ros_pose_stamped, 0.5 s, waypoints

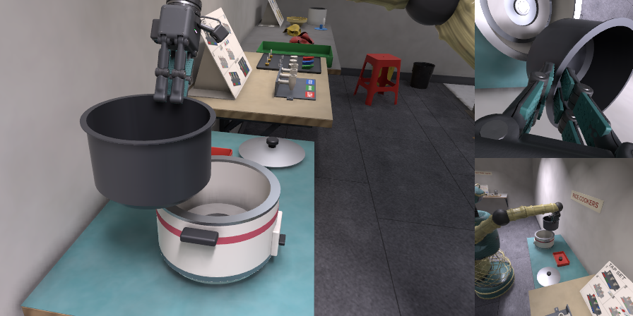R 860 3 322, -13 50 -86, -23 83 52, 12. Camera 473 541 545, 37 -80 -47, -90 -44 3
pose: {position: {x: 0.8603, y: 0.0028, z: 0.3224}, orientation: {x: 0.128, y: -0.955, z: -0.266, w: 0.034}}
gripper: {position: 0.0125}

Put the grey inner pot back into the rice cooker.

pose: {position: {x: 0.7965, y: -0.0867, z: 0.3204}, orientation: {x: 0.128, y: -0.954, z: -0.270, w: 0.037}}
gripper: {position: 0.0004}
